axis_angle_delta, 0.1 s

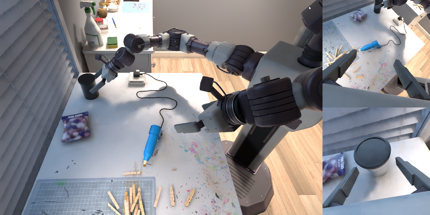R 455 -760 831, 58 -49 -65, -65 -76 0, 104. L 473 -156 1077, -6 -64 -76, -100 9 0, 104. Camera 792 3 1484, -51 -45 -73, -68 73 3

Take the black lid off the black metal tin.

right position: 1.4 -1.2 -1.6; rotation: -0.77 -0.64 0.09 0.2
left position: -0.1 0.1 0.0
